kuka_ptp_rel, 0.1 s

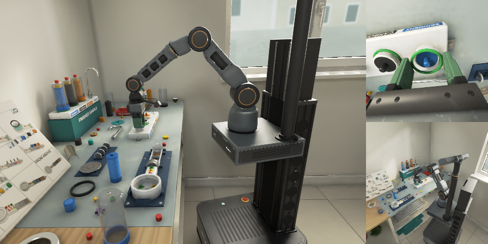R joints 12 33 94 1 53 0, 542 -103 67, 0 1 -100, 21 98 1, 58. Torso joints 444. Base. Camera 529 909 427, -18 -92 -35, -98 21 -4

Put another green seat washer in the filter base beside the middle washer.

PTP_REL {A1 0.09, A2 0.29, A3 0.12, A4 0.01, A5 -0.42, A6 -0.11}
GRIP(47.0)
